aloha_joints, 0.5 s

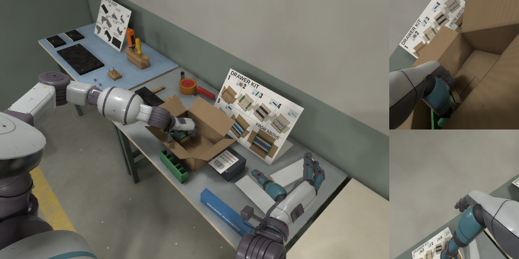R joints 32 49 13 134 -138 44 -93, 665 -306 427, 62 74 -24, 78 -55 31, 119, tips 21 -14 152, 30 130 154, 6 130 155. L joints 97 54 -91 108 33 -59 53, 767 244 33, 12 21 -97, -97 24 -7, 47, tips 21 -24 153, 30 -91 155, 6 -92 154. Torso joints 462. Base. Camera 204 -479 1009, 46 53 -71, 75 -66 0
[1.687, 0.944, -1.597, 1.878, 0.572, -1.032, 0.932, 0.39, 0.021, -0.024, 0.153, 0.030, -0.091, 0.155, 0.006, -0.092, 0.154, 0.555, 0.863, 0.222, 2.340, -2.411, 0.776, -1.622, 1.00, 0.021, -0.014, 0.152, 0.030, 0.130, 0.154, 0.006, 0.130, 0.155, 0.462, 0.000, 0.000, 0.000]

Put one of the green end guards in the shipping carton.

[1.689, 1.021, -1.602, 1.863, 0.603, -0.954, 0.873, 0.40, 0.021, -0.024, 0.153, 0.030, -0.091, 0.154, 0.006, -0.092, 0.154, 0.552, 0.861, 0.221, 2.340, -2.413, 0.775, -1.623, 1.00, 0.021, -0.014, 0.152, 0.030, 0.130, 0.154, 0.006, 0.130, 0.155, 0.463, 0.000, 0.000, 0.000]
